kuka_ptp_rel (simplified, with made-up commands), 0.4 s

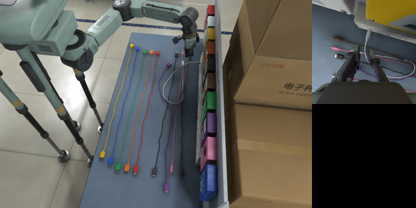R joints -70 97 81 93 -93 -93 -38, 750 224 95, 13 4 -99, 25 -97 0, 21. Torso joints 611. Base. Camera 693 -717 975, -8 56 -82, 99 14 0

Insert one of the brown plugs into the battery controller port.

PTP_REL {A1 -1.34, A2 1.17, A3 -0.69, A4 1.40, A5 0.05, A6 -2.24, A7 -16.49}
